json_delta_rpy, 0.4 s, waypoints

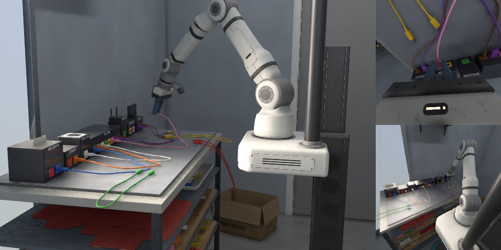R 607 -286 128, 35 -7 -93, 20 98 0, 16. Base. Camera -19 1758 434, 22 -96 -17, -97 -23 0

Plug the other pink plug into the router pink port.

{"arm": {"position": {"x": 55.7, "y": -29.8, "z": -60.6}, "rotation": {"roll": -0.4, "pitch": -0.3, "yaw": 12.0}, "grip": 0.00}}
